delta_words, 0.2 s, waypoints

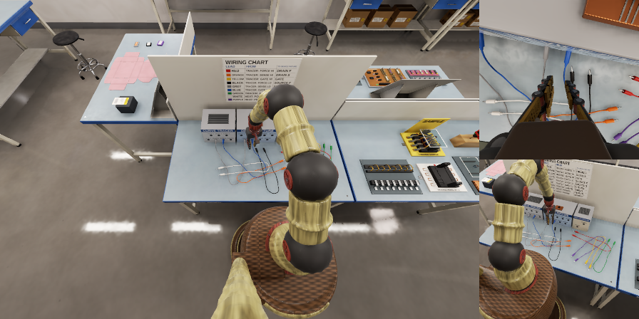R 86 991 606, -1 100 1, 97 1 24, 26. Base. Head 0 63. Camera 1084, 0 90 45, 100 0 0

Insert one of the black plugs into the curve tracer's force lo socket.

R right 87 down 7 near 2 ccw 5 tipright 1 close 1 B500500500
